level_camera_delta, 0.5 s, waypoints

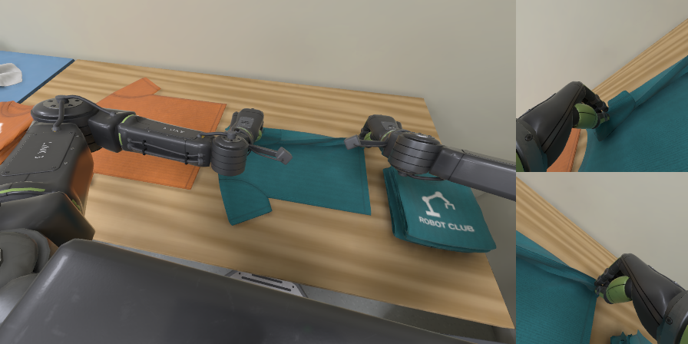R 302 443 397, 7 94 33, 17 -33 93, 0, tips 14 39 124, 21 50 126, 2 49 125, -12 46 122, -27 49 110. L -3 428 410, 9 89 44, -17 45 -88, 0, tips 16 -41 125, 21 -55 127, 4 -51 125, -12 -47 122, -27 -49 110. Base. Head 13 57. Camera 492, 0 84 55, 100 0 0

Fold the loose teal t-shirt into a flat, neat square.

R497520488498500500500t505536481i498478489m503490494l500500500 L498527494502499500500t504463479i498524489m501510494r500500500l500500500
